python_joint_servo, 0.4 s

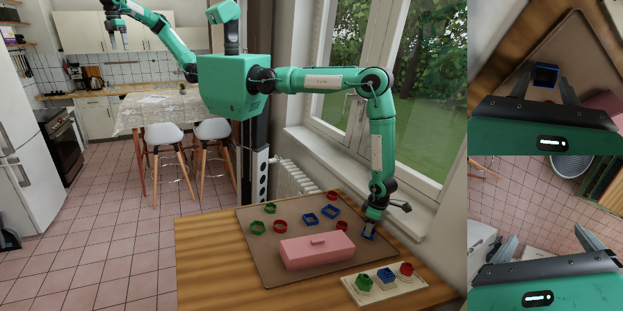R joints 5 128 23 103 -45 104 -154, 396 -419 709, 0 0 -100, 0 100 0, 110. L joints 11 98 -96 83 -22 16 22, 94 763 40, -1 0 -100, 100 2 -1, 56. Torso joints 853. Base. Camera 996 850 757, -66 -60 -45, -66 75 -2
right.servo_j([0.083, 2.230, 0.409, 1.803, -0.788, 1.812, -2.696])
right.gripper.move(0.110)
left.servo_j([0.200, 1.714, -1.672, 1.455, -0.390, 0.278, 0.384])
left.gripper.move(0.056)
torso.move(0.853)
base.move(0.000, 0.000, 0.000)

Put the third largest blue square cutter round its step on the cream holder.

left.servo_j([0.205, 1.682, -1.684, 1.426, -0.371, 0.271, 0.367])
